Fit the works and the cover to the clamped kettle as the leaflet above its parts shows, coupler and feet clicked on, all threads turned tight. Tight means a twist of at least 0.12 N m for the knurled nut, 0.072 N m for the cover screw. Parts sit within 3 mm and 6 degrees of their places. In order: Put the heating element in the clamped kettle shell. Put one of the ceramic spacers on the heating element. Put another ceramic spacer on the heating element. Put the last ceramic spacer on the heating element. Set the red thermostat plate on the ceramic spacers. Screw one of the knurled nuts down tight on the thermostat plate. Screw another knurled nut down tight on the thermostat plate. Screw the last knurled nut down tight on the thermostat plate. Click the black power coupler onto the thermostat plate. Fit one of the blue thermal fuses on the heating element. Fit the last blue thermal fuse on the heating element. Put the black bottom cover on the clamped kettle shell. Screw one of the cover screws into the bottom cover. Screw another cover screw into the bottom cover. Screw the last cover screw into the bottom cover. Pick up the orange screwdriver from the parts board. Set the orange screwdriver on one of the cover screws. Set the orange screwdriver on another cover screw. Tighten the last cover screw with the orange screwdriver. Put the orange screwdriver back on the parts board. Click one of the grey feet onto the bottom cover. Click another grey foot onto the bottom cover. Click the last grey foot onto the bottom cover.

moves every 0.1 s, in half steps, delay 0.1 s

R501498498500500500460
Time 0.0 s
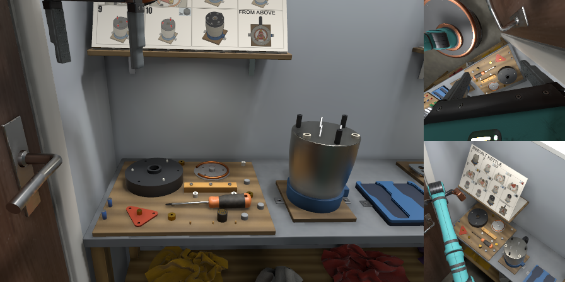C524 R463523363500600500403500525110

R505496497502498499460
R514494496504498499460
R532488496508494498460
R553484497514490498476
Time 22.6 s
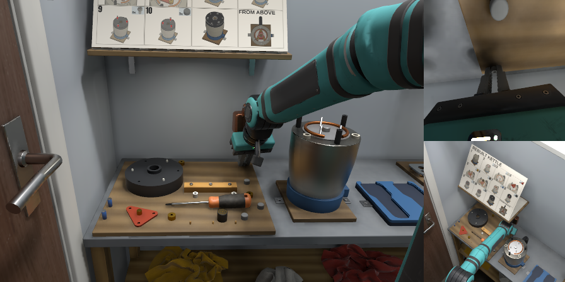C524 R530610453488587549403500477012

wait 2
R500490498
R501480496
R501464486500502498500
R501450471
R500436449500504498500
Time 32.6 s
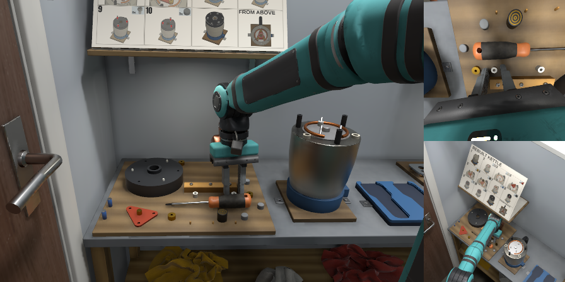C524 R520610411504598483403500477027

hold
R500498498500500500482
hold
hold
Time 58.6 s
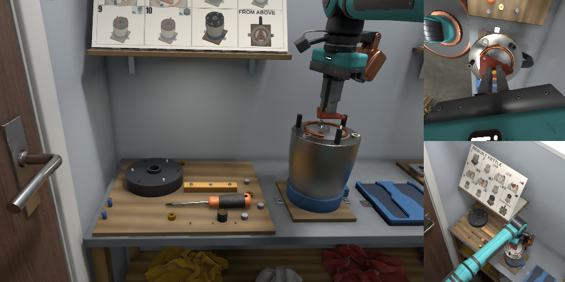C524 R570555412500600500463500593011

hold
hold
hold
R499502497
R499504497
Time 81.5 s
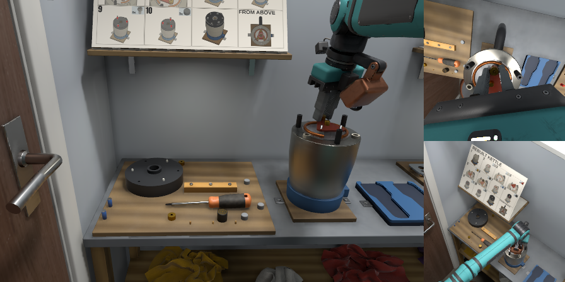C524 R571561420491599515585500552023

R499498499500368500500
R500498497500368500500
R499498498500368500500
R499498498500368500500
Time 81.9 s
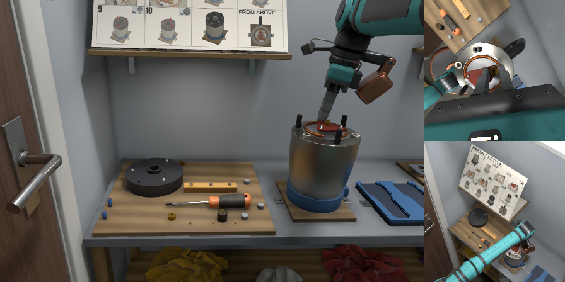C524 R571561420483599505526500597023

R500498498500368500500
R500498498500368500500
R499496497500370500500
R499498497500370500500
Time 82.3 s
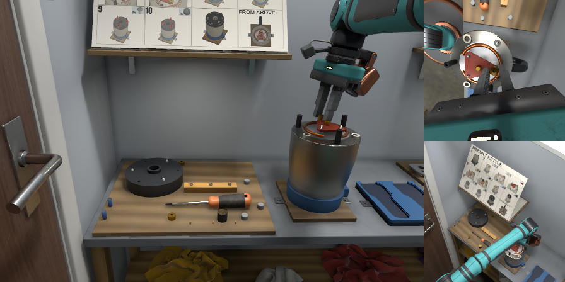C524 R571561420485599492452500588023

R500498497500370500500
R500498497500368500500
R501498497500376500500
R499498498498394501500
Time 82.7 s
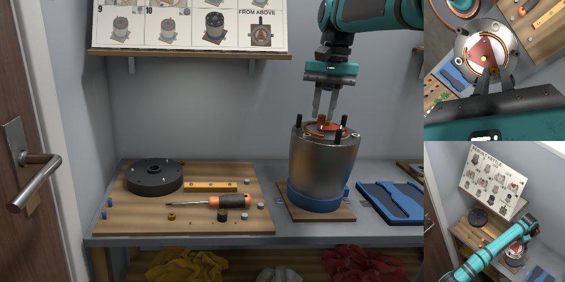C524 R571561420495599484405500531023

R500498498498420500500
R500498498500452500500
hold
hold
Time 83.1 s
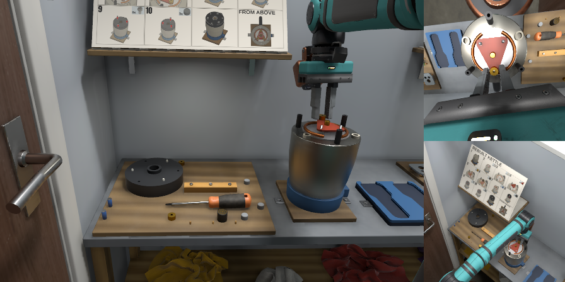C524 R570561420504598483402500479023

hold
R500498500500502500485
hold
hold
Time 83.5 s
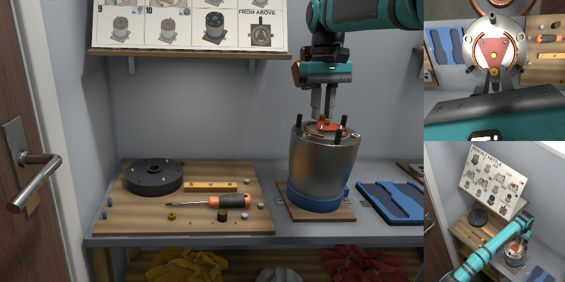C524 R570561420504598483403500477017

hold
R500498498500502500500
R500498498500534500500
R500498498500578500500
R500498498500616500500
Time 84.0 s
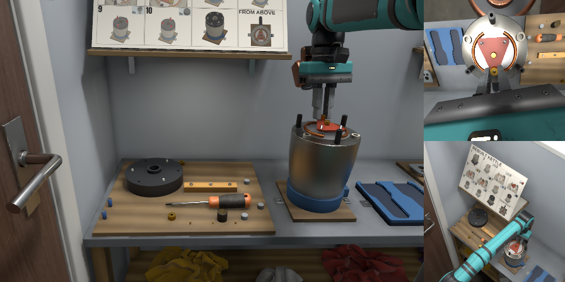C524 R571561420504598483402500480016

R500498498500632500500
R500498498500636500500
R499498498500636500500
R499498498500636500500
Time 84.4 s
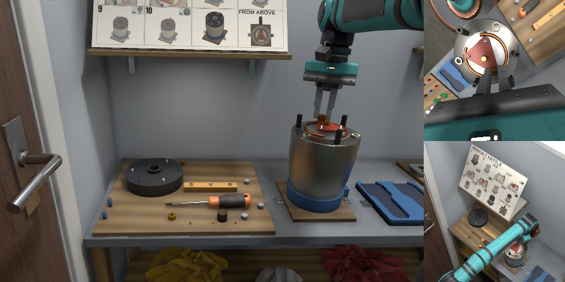C524 R570561420492598485412500548016

R502498499500636500500
R501498498500634500500
R501498498500634500500
R501498498500634500500
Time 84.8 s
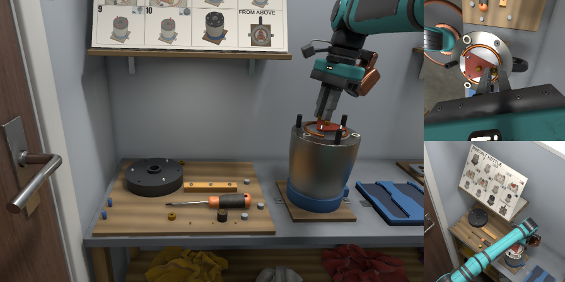C524 R570561420483598495472500596016

R500498498500636500500
R500498498500634500500
R499498498500632500500
R501498497500630500500
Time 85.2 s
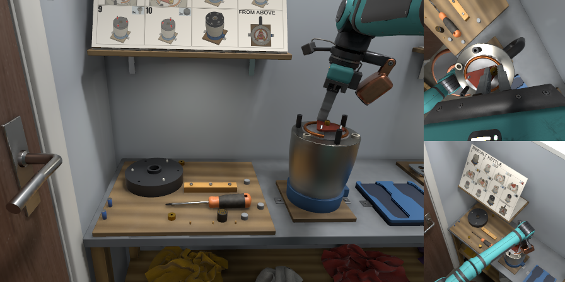C524 R570561420485598508548500588016

R500498497500630500500
R500498497500610500500
R499496497500582500510
R501496498500548500507
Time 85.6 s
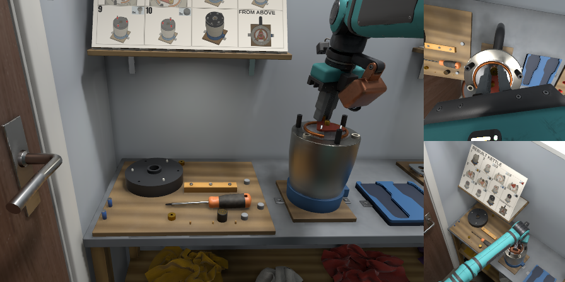C524 R570561420494598516594500533016

hold
hold
hold
R498498498500474500500
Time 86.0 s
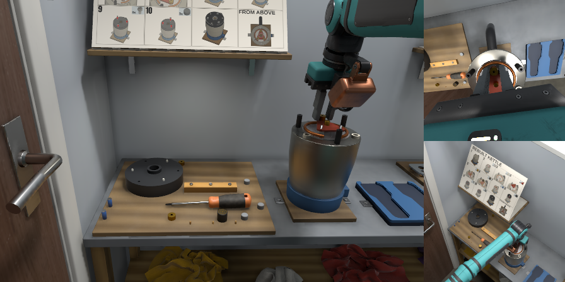C524 R571561421498598517599500513023

R498500498500436500500
R500500498500398500500
R500500498500378500500
R501498498500372500500
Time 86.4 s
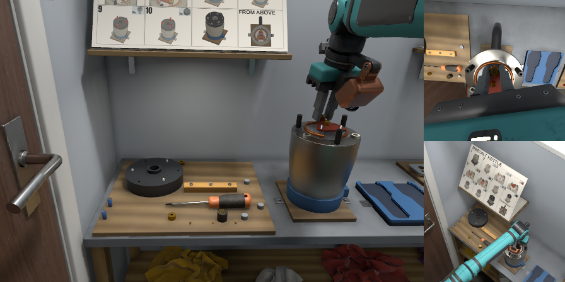C524 R570561420493598516592500540023

R499498497500370500500
R500498497500368500500
R499498498500368500500
R499498498500368500500
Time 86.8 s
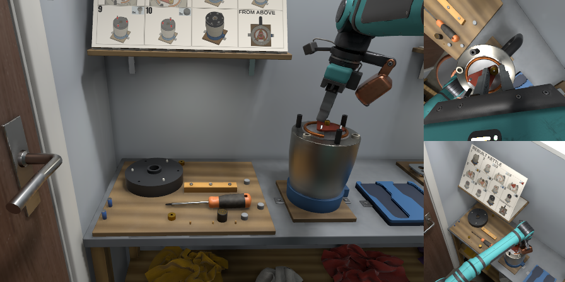C524 R571561420484599507541500591023

R500496498500368500500
R500498496500368500500
R498498498500368500500
R499498497500370500500
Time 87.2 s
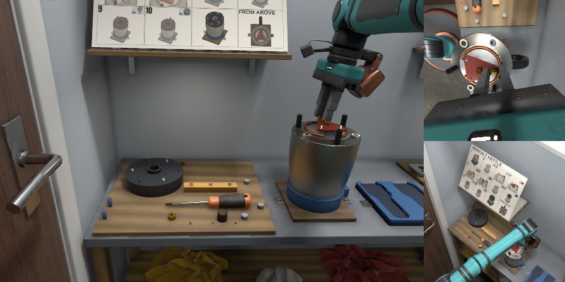C524 R571561420484599494466500594023

R501498498500370500500
R500498497500370500500
R500498497501368502500
R499498498498378501500
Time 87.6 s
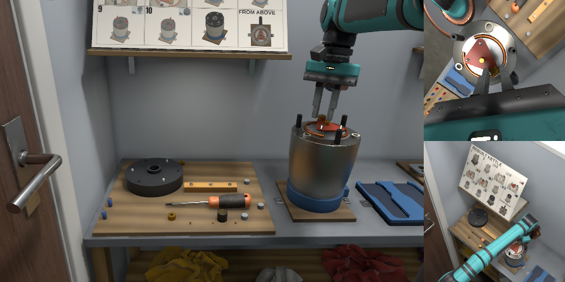C524 R571561420493599485411500545023

R499498498498396501500
R500498500500428500486
R500498498500460500500
R500498498
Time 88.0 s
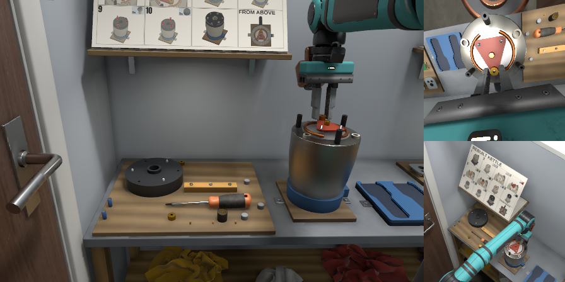C524 R571561420503598482401500484016

hold
R500498498500524500500
R500498498502566500500
R500498498502604500500
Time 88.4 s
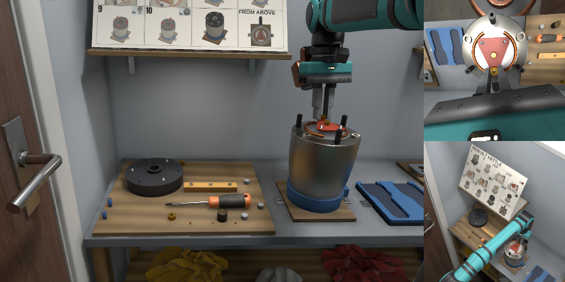C524 R571561420504598483402500479016

R500498498502626500500
R500498498500634500500
R500498498500636500500
R499498498500636500500
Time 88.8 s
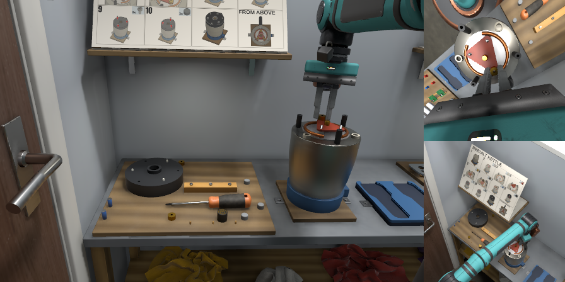C524 R571561420493598484409500542016

R500498497500636500500
R500498497500636500500
R499498497500636500500
R501498498500634500500
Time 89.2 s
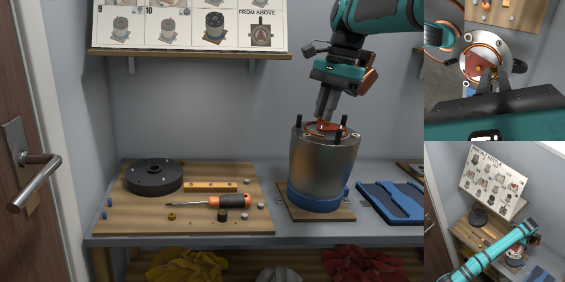C524 R571561420484598494466500594016

R500498498500634500500
R500498498500634500500
R500498498500632500500
R499498498500630500500
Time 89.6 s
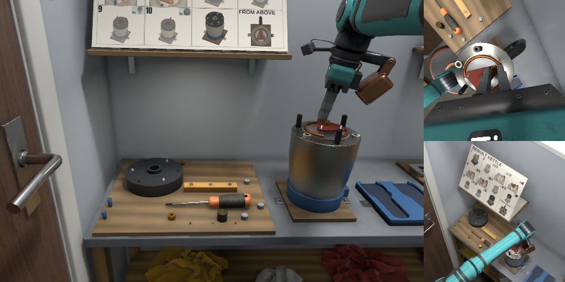C524 R571561420484598508542500591016

R499498498500630500500
R500498497500618500500
R499498497500590500500
R501498498500558500500
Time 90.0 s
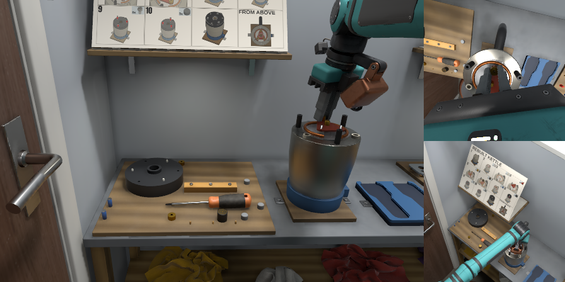C524 R571562420494599516593500538016

hold
R500498498500512500500
hold
hold
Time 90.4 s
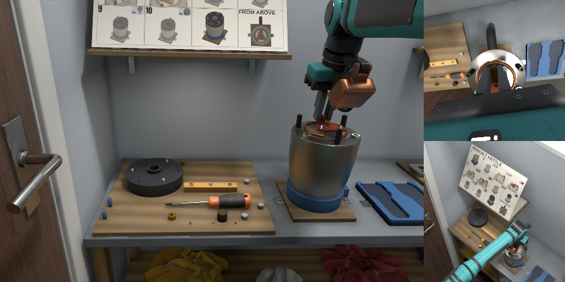C524 R571562420498599517599500513016

hold
R500496498500500500510
R500496498500500500507
hold
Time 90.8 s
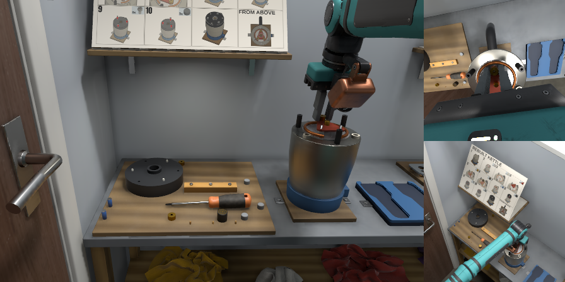C524 R571561420498599517599500512026

hold
R500498498500484500500
R500500498500448500500
R500500498500410500500
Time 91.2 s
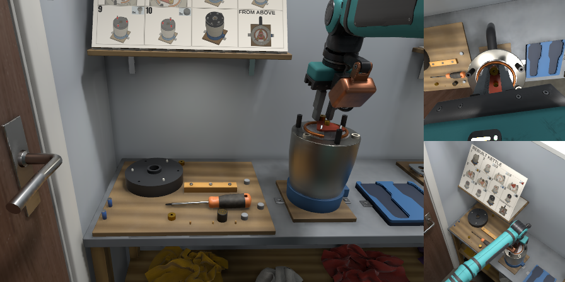C524 R571561420497599517599500516023

R498500498500382500500
R499498497500372500500
R498498499500370500500
R498498499500368500500
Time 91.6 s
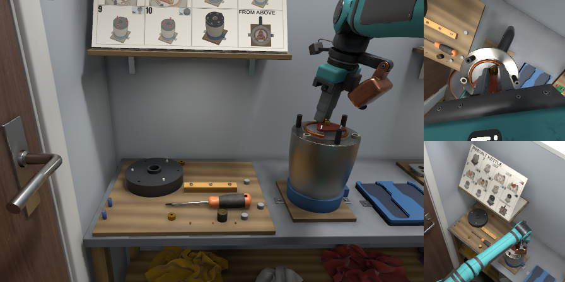C524 R571562420488599512569500573023

R499498498500368500500
R499498498500368500500
R499498498500370500500
R500498498500370500500
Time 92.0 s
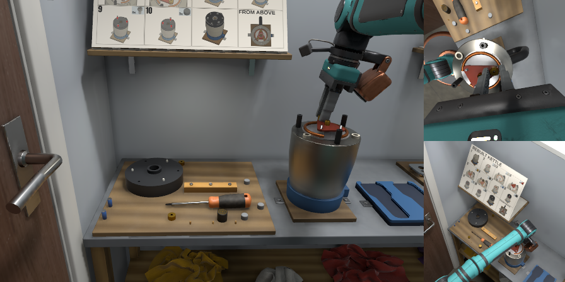C524 R570561420483599500500500600023

R500498498500368502500
R501498498499368502500
R501498498500368500500
R500498497500370500500
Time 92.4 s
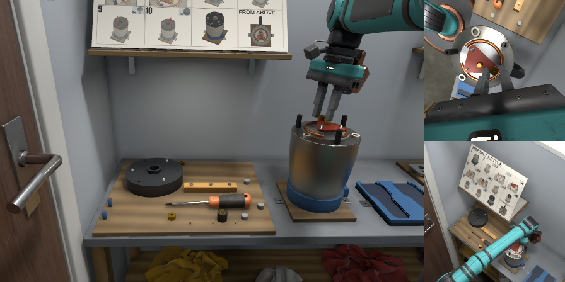C524 R571562420487598488431500572023

R500498497500370500500
R501498497500374500500
R499498498500390500500
R500498498500416500485
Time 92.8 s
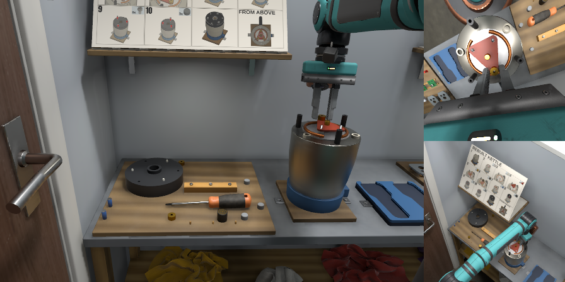C524 R571562420499598483400500507023

R500498498500450500500
hold
hold
R500498498500512500500
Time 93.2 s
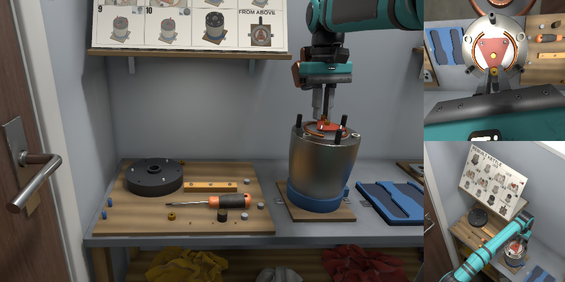C524 R571562420504598483403500477016

R500498498500552500500
R500498498500594500500
R500498498500624500500
R500498498500634500500
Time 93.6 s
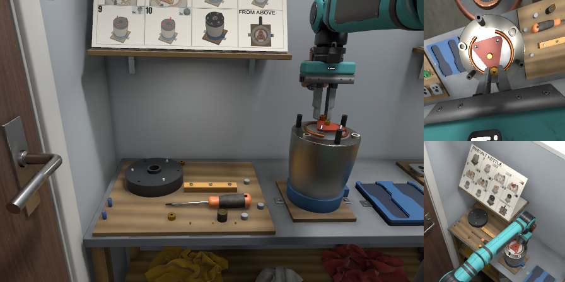C524 R571562420499598483400500509016

R500498498500636500500
R499498498500636500500
R501498497500636500500
R501498499500636500500
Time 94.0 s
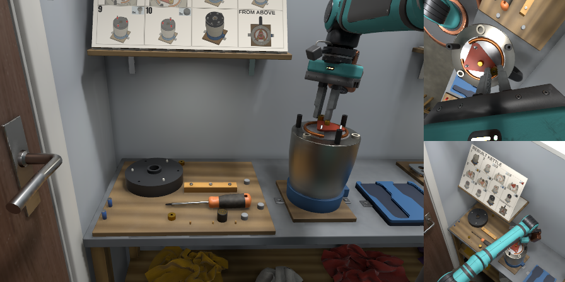C524 R570562420487598489436500577016

R501498498500636500500
R501498498500636500500
R500498498500636500500
R500498498500634500500
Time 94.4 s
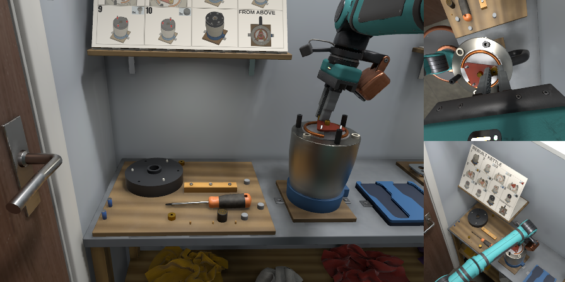C524 R570562420482598501509500600016

R500498498500632500500
R501498497500630500500
R501498497500630500500
R500498497500624500500
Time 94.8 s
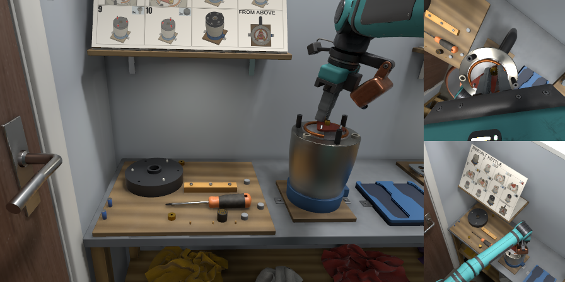C524 R570562420488598513575500566016

R500498497500600500500
R501498498500568500510
R501498498500536500507
hold
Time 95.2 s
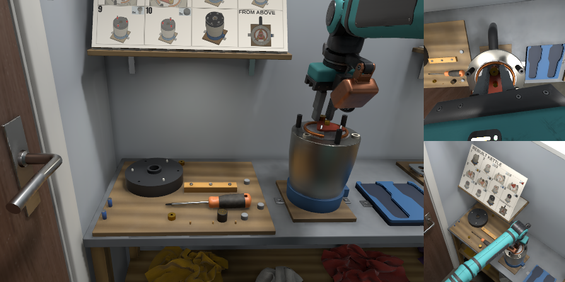C524 R571562421497598517599500516026

hold
R499498496500494500500
R498498498500460500500
R498498498500420500500
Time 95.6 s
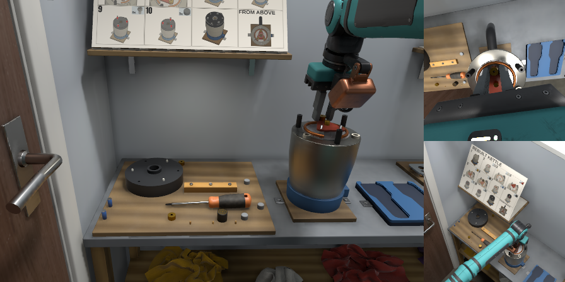C524 R571562420498599517599500514023

R500498498500388500500
R501498498500374500500
R501498498500370500500
R498498499500370500500
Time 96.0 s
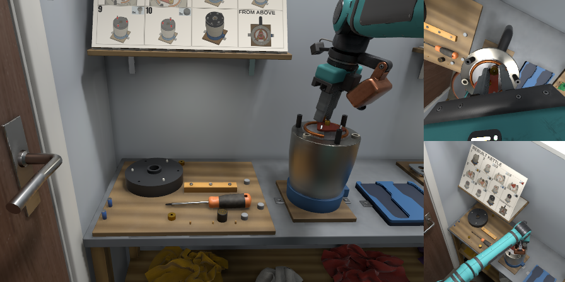C524 R571562420488599512573500569023

R499498498500370500500
R499498498500368500500
R499498498500368500500
R502498498500368500500
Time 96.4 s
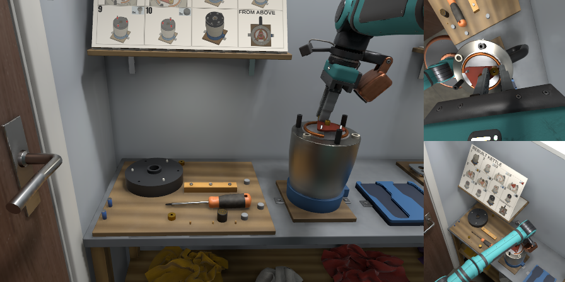C524 R570562420483599501506500600023

R500498498500368500500
R500498498500368500500
R499498497500368500500
R500498497499370502500
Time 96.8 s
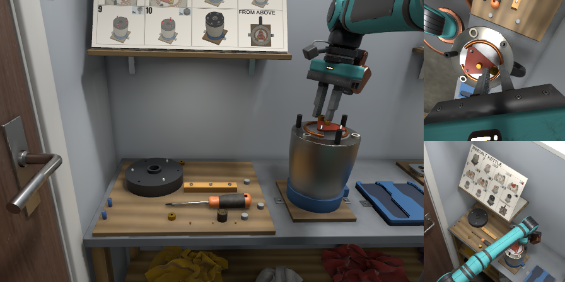C524 R571562421487599489435500576023

R499498496499370501500
R501496497500372500500
R499498498501386502500
R500498498500406502500
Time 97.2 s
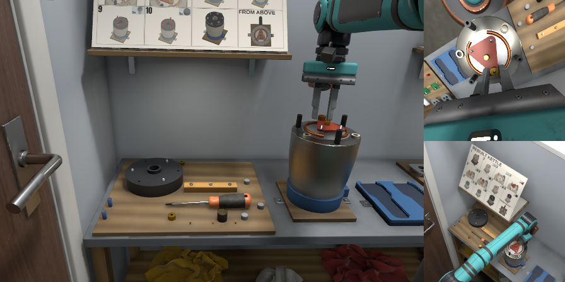C524 R570562420498598483401500512023

R500498498500440500500
R500498500500470500500
hold
hold
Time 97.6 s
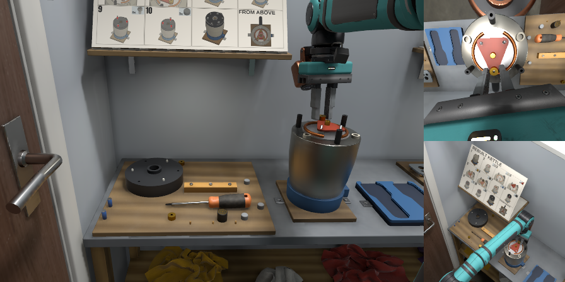C524 R570561420504598483403500477023

R500498498
hold
R501498496500500500486
hold
R500498498
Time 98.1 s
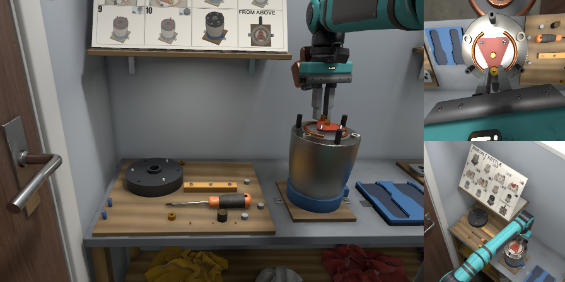C524 R570562420504598483403500477016

hold
R500498498500520500500
R500498498500560500500
R500498498500602500500
R500498498500626500500
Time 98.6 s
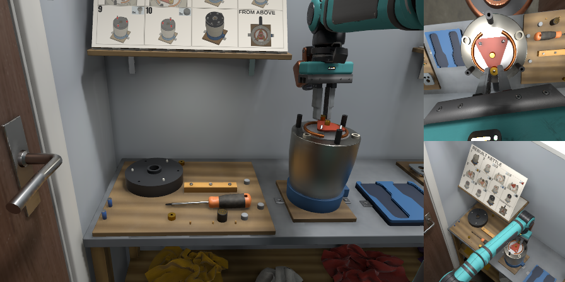C524 R570562420502598483401500487016

R500498498500634500500
R500498498500634500500
R499498498500636500500
R500498497500636500500
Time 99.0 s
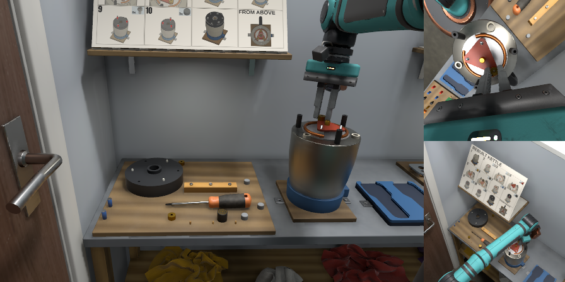C524 R571562420489598486418500558016

R500498497500636500500
R499498497498634499500
R499498497498634499500
R500498498500636500500
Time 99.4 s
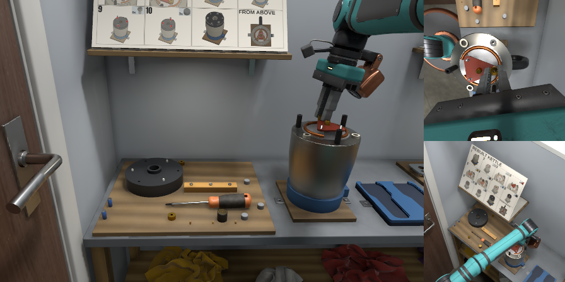C524 R571562420483598497483500599016

R500498498500634500500
R500498498500632500500
R499498498500630500500
R499498498500630500500
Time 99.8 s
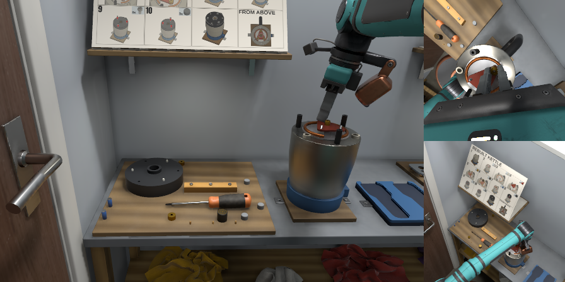C524 R571562420486598510557500582016

R499498499500620500500
R499498497500594500500
R501498498500562500510
R501498498500532500507
